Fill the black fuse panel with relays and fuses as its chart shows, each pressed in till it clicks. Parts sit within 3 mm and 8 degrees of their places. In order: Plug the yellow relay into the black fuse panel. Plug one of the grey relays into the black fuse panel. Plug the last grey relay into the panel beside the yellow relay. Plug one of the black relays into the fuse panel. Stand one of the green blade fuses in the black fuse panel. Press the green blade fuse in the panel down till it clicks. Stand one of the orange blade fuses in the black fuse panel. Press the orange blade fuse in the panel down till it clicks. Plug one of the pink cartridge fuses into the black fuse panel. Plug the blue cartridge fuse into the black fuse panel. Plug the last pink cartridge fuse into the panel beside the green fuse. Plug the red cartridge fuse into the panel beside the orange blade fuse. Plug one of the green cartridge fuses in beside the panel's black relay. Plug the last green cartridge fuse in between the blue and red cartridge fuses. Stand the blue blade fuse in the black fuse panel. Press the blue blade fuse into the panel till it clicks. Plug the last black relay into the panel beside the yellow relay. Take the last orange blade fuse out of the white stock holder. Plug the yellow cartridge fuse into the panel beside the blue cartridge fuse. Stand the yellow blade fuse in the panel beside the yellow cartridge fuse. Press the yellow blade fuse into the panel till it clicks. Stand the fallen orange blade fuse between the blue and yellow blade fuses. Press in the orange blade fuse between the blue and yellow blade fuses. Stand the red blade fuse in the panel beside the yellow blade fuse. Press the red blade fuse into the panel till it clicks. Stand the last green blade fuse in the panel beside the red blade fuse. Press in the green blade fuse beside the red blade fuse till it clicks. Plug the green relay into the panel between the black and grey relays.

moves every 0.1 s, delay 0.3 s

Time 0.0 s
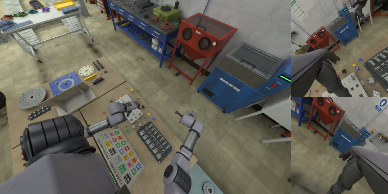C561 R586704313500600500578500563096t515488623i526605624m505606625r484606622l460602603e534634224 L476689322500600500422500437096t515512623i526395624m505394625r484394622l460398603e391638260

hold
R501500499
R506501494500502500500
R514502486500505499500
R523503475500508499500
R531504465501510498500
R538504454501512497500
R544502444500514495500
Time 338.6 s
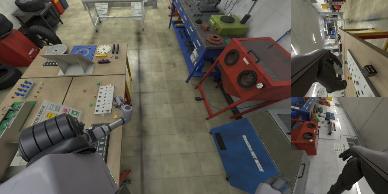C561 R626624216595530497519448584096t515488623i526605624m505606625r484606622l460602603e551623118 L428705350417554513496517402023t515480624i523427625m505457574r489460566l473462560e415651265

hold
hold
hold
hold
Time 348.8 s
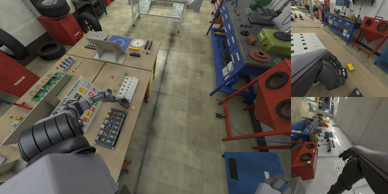C560 R627627216595530498518448584096t515488623i526605624m505606625r484606622l460602603e553626118 L452726349551571452443486419012t515471624i522436625m505455562r488457556l472460551e396632299

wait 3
L501500500
hold
hold
L500500501
hold
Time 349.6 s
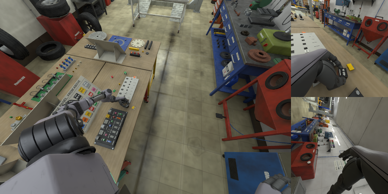C560 R627627216595530498518449584096t515488623i526605624m505606625r484606622l460602603e553626117 L452726349551572452443486419012t515472624i522436625m505455562r488457556l472460551e396632299

Lt504481494i499519493
Lt501493498i499507498
Lt500501500i500499500
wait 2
Lt501500500i500499500
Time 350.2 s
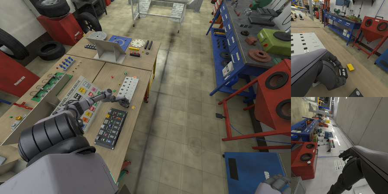C560 R627627216595530498518449584096t515488623i526605624m505606625r484606622l460602603e553626118 L452726350551571452443486419012t515472624i522435625m505455562r488457556l472460551e396633299

Lt500503500i500498500
Lt500507500i500493500m500501503r500501503l500501502
Lm500501506r500501505l500501504
Lt500503500i500497500r500501505l500501504
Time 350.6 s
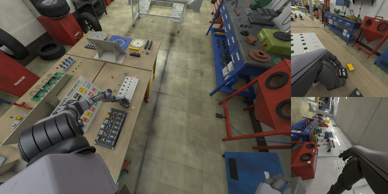C560 R627627216595530498518448584096t515488623i526605624m505606625r484606622l460602603e553626118 L452726350551571452443486419015t515474624i522433626m505455562r488457556l472460551e396633299

Lm500500506r500501505l500501505
Lm500500505r500501505
Lm500501505r500501504l500501503
L500499500r500501502l500501502
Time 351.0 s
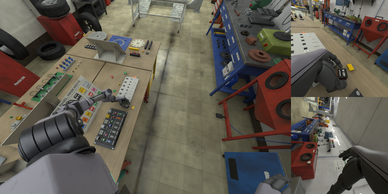C560 R627627216595530498518448584096t515488623i526605624m505606625r484606622l460602603e553626118 L452726350551571452443486419024t515480624i523427626m505456568r488458560l473461555e396633299

L500497500
L500486500
L500474500
L499464500
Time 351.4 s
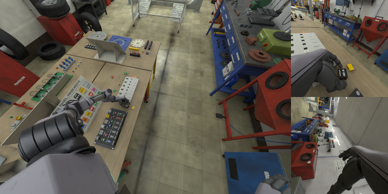C560 R627627216595530498518448584096t515488623i526605624m505606625r484606622l460602603e553626118 L452726350551571452443486419023t515480624i523427626m505456573r489459565l473462559e396632299

L500464500
L501476499
L501491499
L501499499
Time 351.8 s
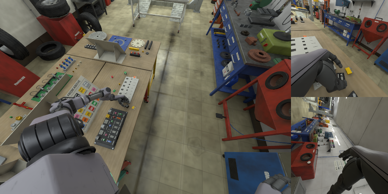C560 R627627216595530498518448584096t515488623i526605624m505606625r484606622l460602603e553626117 L452717350550572452443486419023t515480624i523427626m505457574r489460566l473462559e388624300

hold
hold
Lt500503501i500495501m500500505
Lt500513502i501485502m500495523
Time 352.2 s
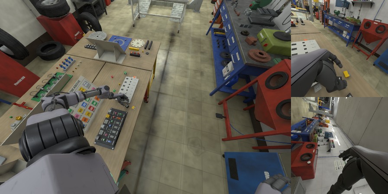C560 R627627216595530498518449584096t515488623i526605624m505606625r484606622l460602603e553626117 L452711349551572452443486419023t515480624i523427626m505457574r489460566l473462559e384618303

Lt500524501i502478501m500472544
Lt500527497i503474497m500448542
Lt500519497m500446525
Lm500467506
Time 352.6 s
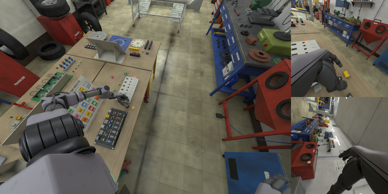C560 R627627216595530498518448584096t515488623i526605624m505606625r484606622l460602603e553626118 L452711349551572452443486419027t515482625i523424627m505457578r489460566l473462559e384618303

Lm500485500
Lm500494499
hold
L500501500499499501500t500493502i499506502m500503500
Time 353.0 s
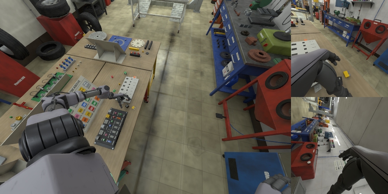C560 R627627216595530498518448584096t515488623i526605624m505606625r484606622l460602603e553626118 L452711349551572452443486419096t515510623i526396625m505403626r489460566l473462559e384618303

L501502501498497504500t500489501i499510501m500507500
L502503502496495508500t500487501i499512501m500510500
L503503502495492511500t500489500i499510500m500510500
L503502502495489513500t500490500i499509500m500510500
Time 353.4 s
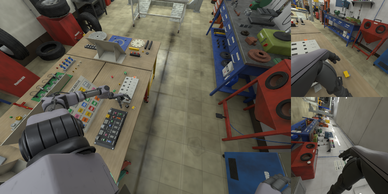C560 R627627216595530498518448584096t515488623i526605624m505606625r484606622l460602603e553626118 L452711349551572452443486419096t515512623i526395624m505394625r489460566l473462559e384618303

L502501501496487513500t500490500i499510500m500511500
L502501501497486514500t500489500i499510500m500511500
L502501499499485513500t500489500i499510500m500511500
L503501499500485513500t500497500i500504500m500510500
